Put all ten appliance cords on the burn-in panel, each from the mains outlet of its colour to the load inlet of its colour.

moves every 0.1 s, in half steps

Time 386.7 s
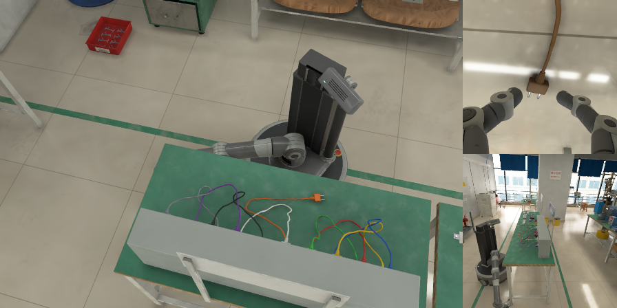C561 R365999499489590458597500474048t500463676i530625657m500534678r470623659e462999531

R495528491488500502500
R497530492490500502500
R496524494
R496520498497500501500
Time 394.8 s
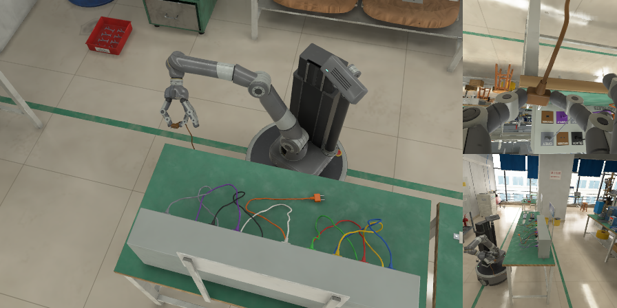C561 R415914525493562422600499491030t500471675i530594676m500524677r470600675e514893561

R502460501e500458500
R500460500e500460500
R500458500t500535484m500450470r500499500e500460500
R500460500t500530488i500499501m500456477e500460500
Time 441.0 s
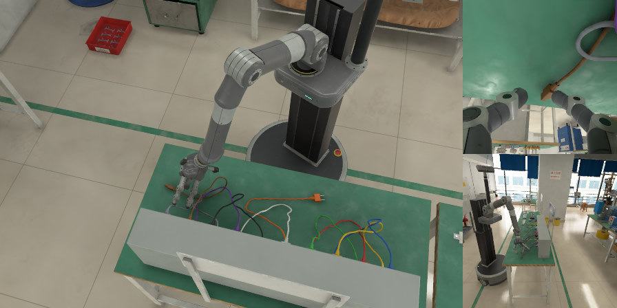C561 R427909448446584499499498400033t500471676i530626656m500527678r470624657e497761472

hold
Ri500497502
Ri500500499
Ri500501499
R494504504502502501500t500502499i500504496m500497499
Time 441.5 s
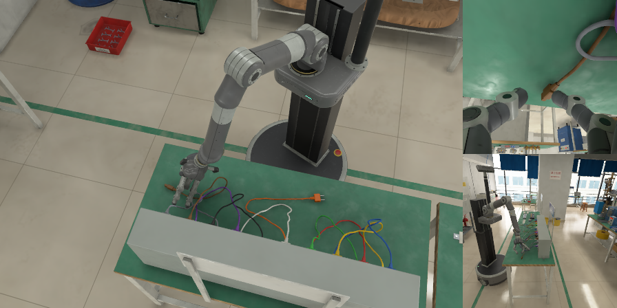C561 R427909448446584499498497400033t500471676i530620661m500527678r470624657e497761472

R483506510504506502500t500512496i500502498m500481493r500497503
R471510516504510502500t500502500i500505496m500498500r500501500
R466512518504512502500t500513496i500502498m500482493r500497503
R465512516504512502500t500497502i500503497m500506503r500501499
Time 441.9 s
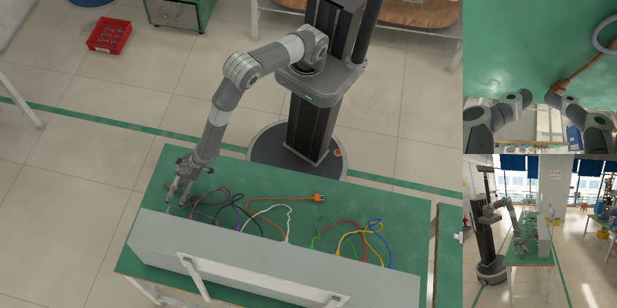C561 R421911451445584504491498400010t500480673i530624658m500513674r470623658e496764472

R475516507503508499500t500497502i500503497m500507503
R484516497i500503497
R487508486i500502498
R488502477
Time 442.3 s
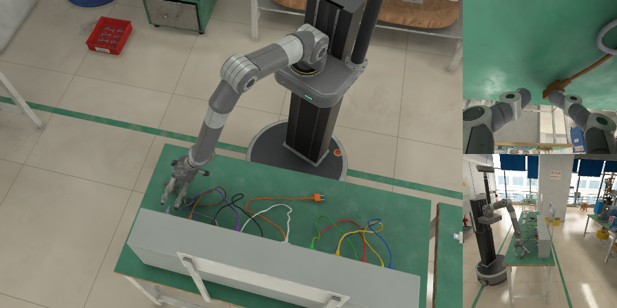C561 R417913449446584504488498401025t500475676i530627655m500523678r470624657e494767472

R487500475
R487500475i500499500
R489506476i500499500
R490510478i500499500
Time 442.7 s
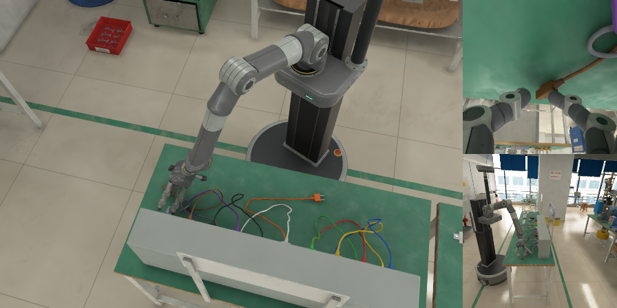C561 R415913444446584505489498401023t500475676i530625657m500521677r470624657e493770472

R491516481i500501498
R490520483i500502497
R492520488i500503496
R498518490i500503496
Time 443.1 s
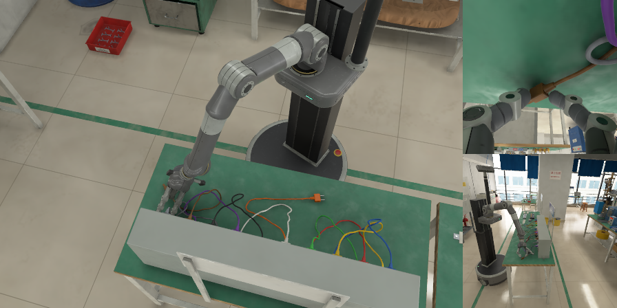C561 R413916440446584503489497401025t500475676i530628654m500523678r470624657e491774471

R505518489i500503496
R507518488i500502496
R504514495i500502497
Ri500501498
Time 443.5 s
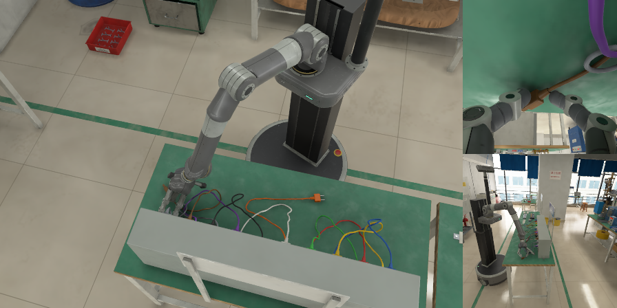C561 R414918438446584503489496401025t500475676i530632650m500523678r470624657e492776470

Ri500500499
Ri500500499
R503502503t500495500i500499499m500504500
R506488507i500499499m500505500
R512472514508502501500i500499499
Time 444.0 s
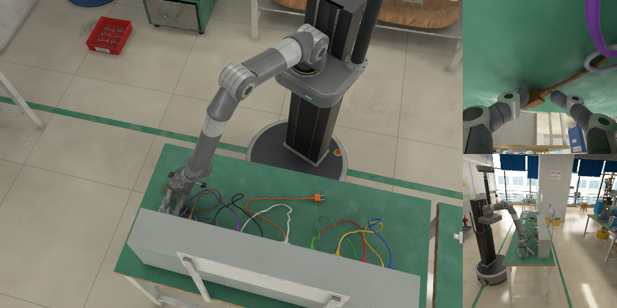C561 R415916438446584503489496401031t500472676i530631650m500526678r470624657e492774470

R522464525t500499500i500500498m500501500
R531462530505502498500i500502496
R537468535i500504494
R537474542502502496500i500505493
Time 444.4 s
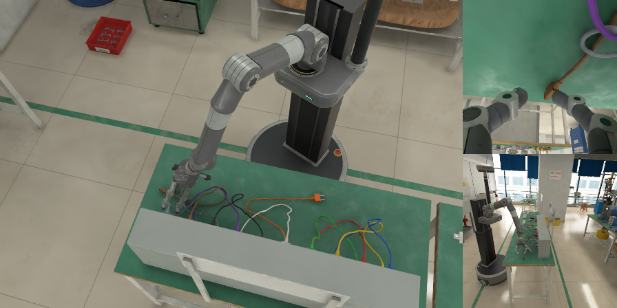C561 R421909445447585506488499401034t500471676i530627655m500527678r470625657e496765471

R532474546500506494500i500506492
R524472547499508491500i500507491
R512476544499510491500i500502498
R503482534499510493500i500499501
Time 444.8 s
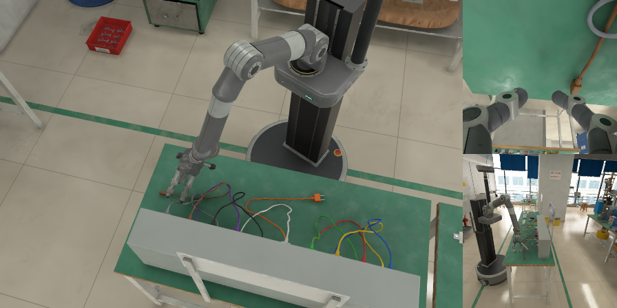C561 R426903455452587508483499401034t500471676i530628653m500527678r470625657e497756477

R501492518i500498502
Ri500499501
hold
Ri500501499
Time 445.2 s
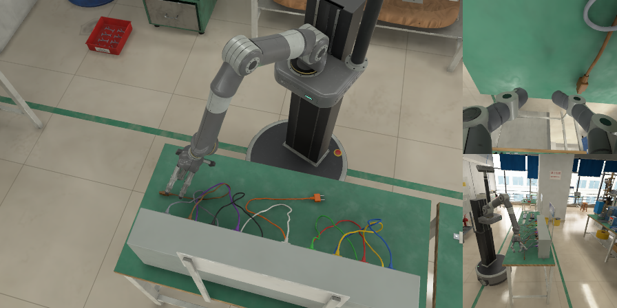C561 R426902457453588508481499402034t500471676i530624657m500527678r470625657e496754479

Ri500501499
hold
hold
R483506493501488503500t500504500i500501499m500496500
R465514485500478504500t500509497i500499500m500486496r500498502
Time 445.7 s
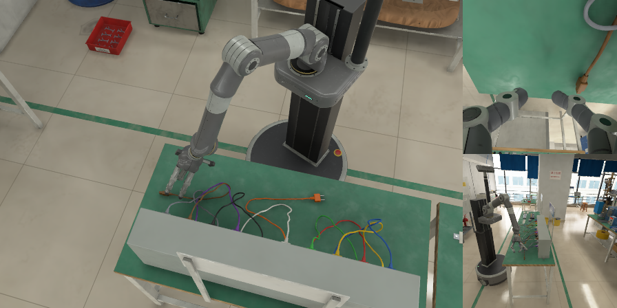C561 R425903456452588507484500401032t500471676i530624658m500526678r470625657e496755478

R460520481500474506500t500503500i500501499m500497500r500501500e493528486
R458520480501472507500t500510497i500501499m500486495r500498502
R461522479500470506500t500499501i500503497m500504502r500500499
R463522475497472507500i500505496
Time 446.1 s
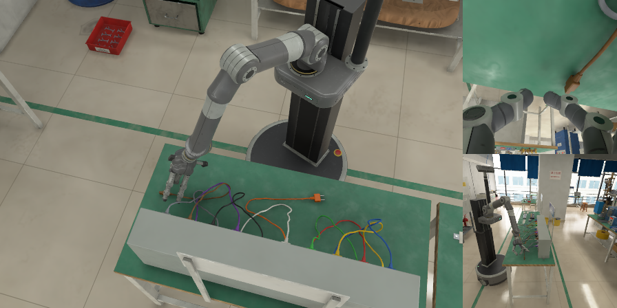C561 R416907452448585497505500400013t500479674i530621660m500515675r470622659e493762476

R472522475498480506500r500504496
R477518477498488504500i500503497r500505496
R491512485i500501499
hold
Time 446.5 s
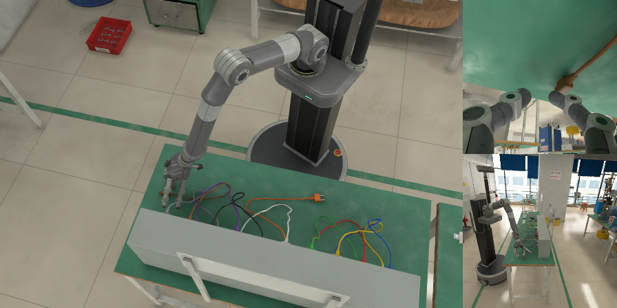C561 R411912447447584491516499401024t500476676i530624657m500522678r470624658e488767479

Rr500501499
hold
R499500497
R498508495
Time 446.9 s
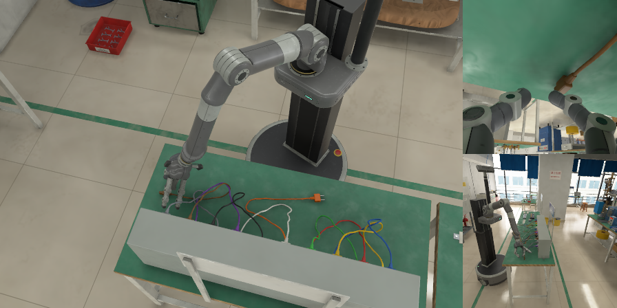C561 R411911447446584491516499401024t500475676i530625657m500523678r470625657e488767479

R498514490
R497508481
R496498472
R495496470e527510462
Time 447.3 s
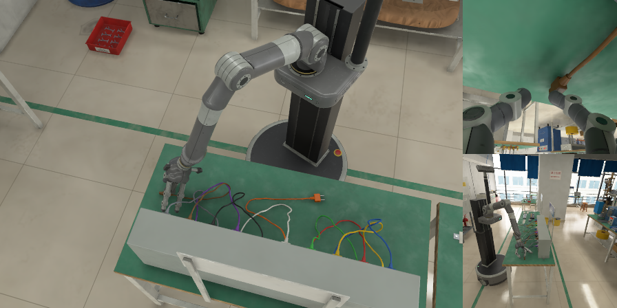C561 R410913443446584491516499401024t500475676i530625657m500523678r470625657e490769475

R496498472
R496502474
R496506474e513518479
R498512475e501518492
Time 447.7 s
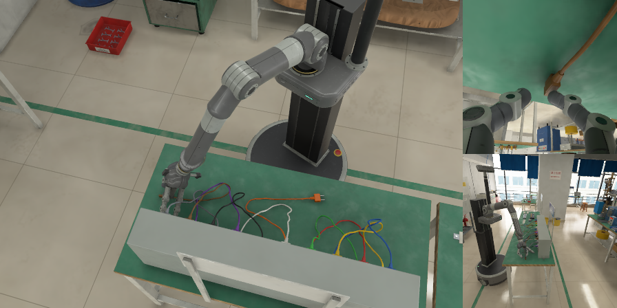C561 R409913437446584491516499401022t500475676i530625657m500521677r470625657e495773468

R498518480m500503501e494520498
R498522484
R498526488m500510504
R506530492m500511505
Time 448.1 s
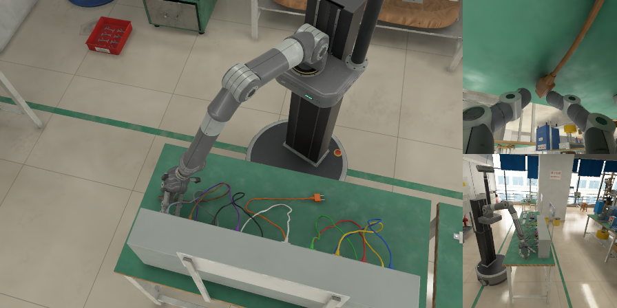C561 R409915433446584490516498401024t500475676i530625657m500522677r470625657e494776468

R509522493m500506502
R510504491m500502501
Rm500498499
Rm500496499
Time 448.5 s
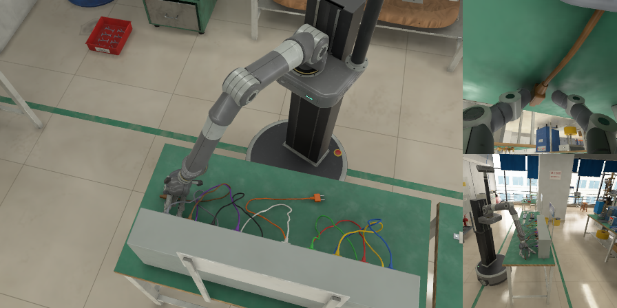C561 R411918431446584491516499401028t500475676i530625657m500527679r470625657e495778466

hold
hold
R502502501t500499501
R504502502t500503501m500495500
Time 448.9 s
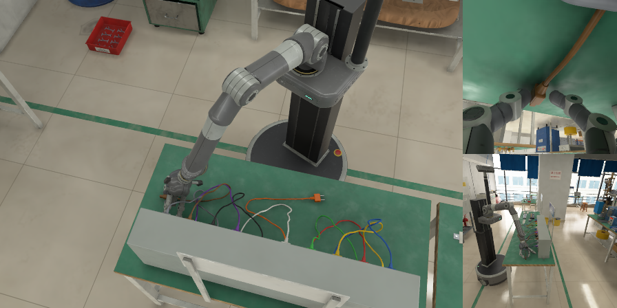C561 R411918432446584491516499401025t500475676i530625657m500523678r470625657e495778466

R504502502t500504501m500494500
Rt500505500m500494500
Rt500506500m500494500
Rt500506500m500494500
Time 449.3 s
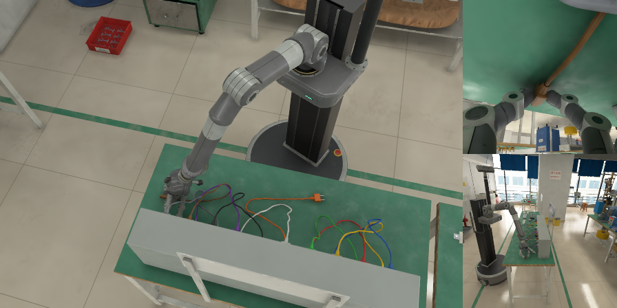C561 R411918432446584491516499401015t500479676i530625657m500517679r470625657e495777466

Rt500507497i500499501m500490496r500499501
Rt500521490i500494505m500469484r500496504
Rt500533482i500493506m500453469r500493506
R502500501t500536479i500492506m500450464r500491507
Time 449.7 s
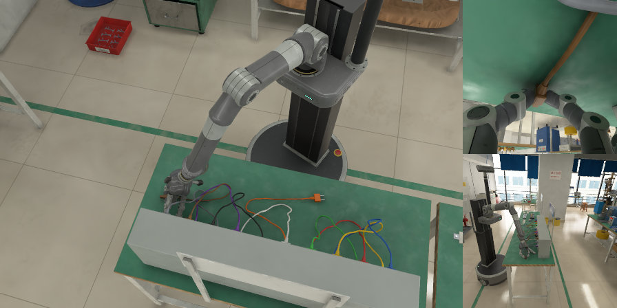C561 R411918432446584491516499401010t500482675i530620661m500515677r470621661e495778466

R502486510i500492506m500449464r500491507
R499474523499498497500t500533481i500492506m500452467r500494505
R498474540498496495500t500528486i500492505m500458474r500495503e473462543
R499484558498496495500t500523489i500492505m500464480r500494504e452460571
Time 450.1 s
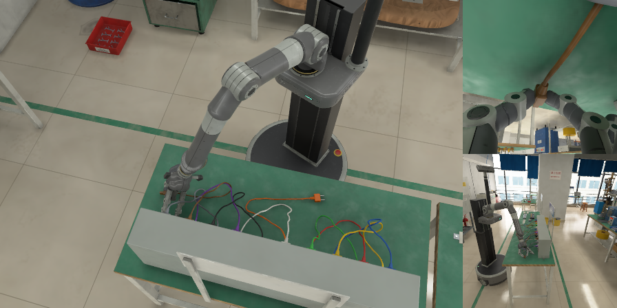C561 R411914437448585490517498401009t500482675i530611668m500515677r470608670e493772470

R498490562498494495500t500518492i500492505m500471486r500494504
R499494549497484497500t500522490i500492505m500466482r500496502
R500494537498476499500t500525488i500492505m500461478r500501499
R499494534498470499500t500520491i500492504m500469484r500502499
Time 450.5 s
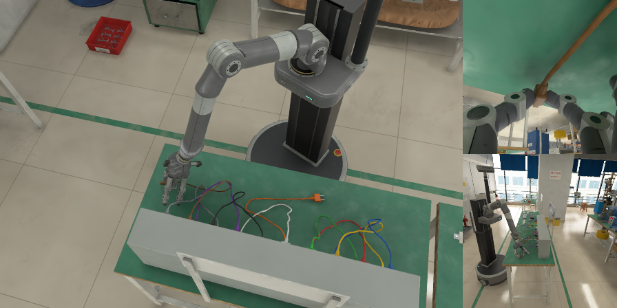C561 R411912448451586483528497404010t500482675i530601674m500515677r470600675e481766490

R499496534496466498500t500522490i500495502m500467482r500506496
R499496539496464498500t500526488m500462478r500506496
R500496541496462498500t500529485i500498500m500457473e459510628
R501496538496460498500t500532483m500453469e466516627
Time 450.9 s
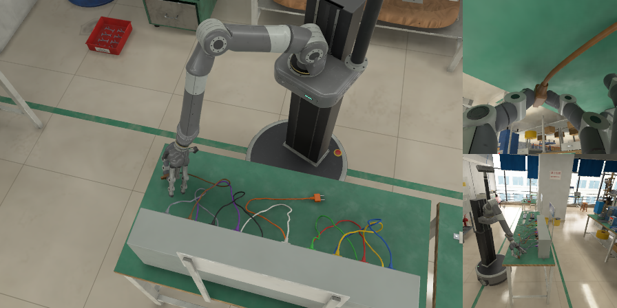C561 R411911456458586469552495415010t500482675i530595676m500515677r470602674e471766514

R501498533497462497500t500535480m500449464r500506496e477520612
R502500525497462497500e485522591
R504500517496462498500
R503502512498462499500
